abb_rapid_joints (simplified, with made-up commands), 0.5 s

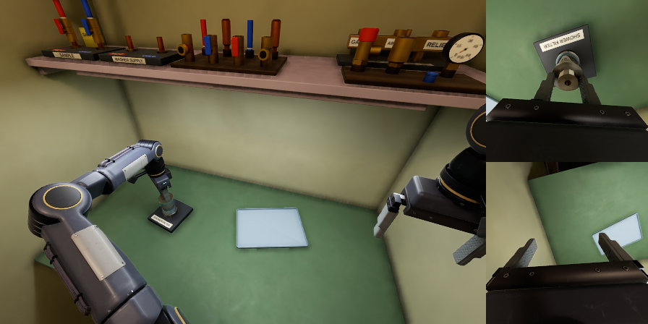R joints -37 4 -9 85 -17 100 27, 356 -163 416, 0 0 -100, 0 100 0, 110. L joints 70 46 60 68 -58 81 -40, 445 568 133, 0 0 -100, 44 90 0, 43. Torso joints 513. Base. Camera 51 37 741, 73 33 -60, 41 -91 0
T_ROB_R: MoveAbsJ [-37.4,4.2,-9.1,85.2,-17.2,100.0,26.8], v10, fine, tool0;
T_ROB_R: g_MoveTo 110.0;
T_ROB_L: MoveAbsJ [69.7,45.8,60.3,68.3,-58.0,80.6,-39.9], v10, fine, tool0;
T_ROB_L: g_MoveTo 43.1;
Set_torso [512.8];
Set_base [0.0,0.0,0.0];

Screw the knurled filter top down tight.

T_ROB_R: MoveAbsJ [-37.4,4.2,-9.1,85.3,-17.2,99.9,26.8], v10, fine, tool0;
T_ROB_L: MoveAbsJ [66.4,42.6,51.7,68.1,-51.5,77.2,20.2], v80, fine, tool0;
